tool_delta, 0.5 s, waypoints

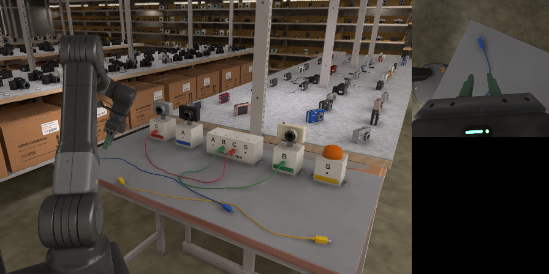R -402 491 1211, -42 91 2, 6 0 100, 30. Base. Camera 570, 0 35 94, 100 0 0

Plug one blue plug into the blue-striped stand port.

R579515554514501469500 B500500500
